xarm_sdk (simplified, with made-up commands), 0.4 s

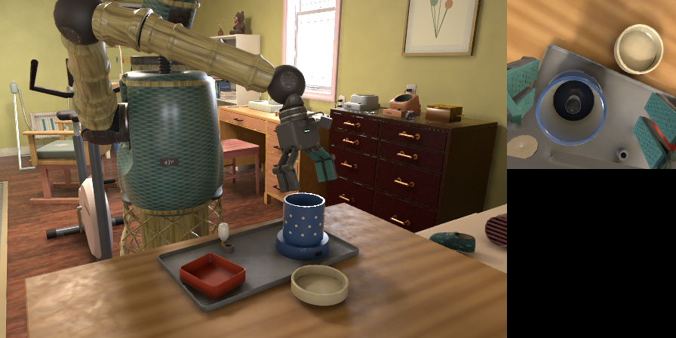R 697 318 170, 32 18 -93, 50 -87 1, 112. Camera 1493 42 443, -95 18 -27, 18 98 0
arm.set_servo_cartesian([697.5, 317.7, 170.3, 179.6, -21.5, 30.1])
arm.set_gripper_position(848)

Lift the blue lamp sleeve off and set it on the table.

arm.set_servo_cartesian([657.3, 312.1, 165.4, 179.7, -22.4, 30.0])
